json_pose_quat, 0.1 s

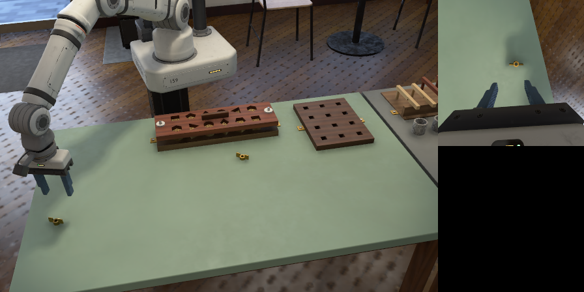R 559 -479 879, 0 1 -100, -48 -88 -1, 56. Base. Camera 1476 -357 1642, -74 27 -62, 37 93 -4
{"arm": {"position": [0.559, -0.479, 0.879], "rotation": [0.004, -0.969, 0.246, 0.002], "gripper": 0.056}, "base": [0.000, 0.000, 0.000]}

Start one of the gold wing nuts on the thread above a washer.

{"arm": {"position": [0.577, -0.505, 0.847], "rotation": [-0.002, -0.965, 0.263, -0.001]}, "base": [0.000, 0.000, 0.001]}
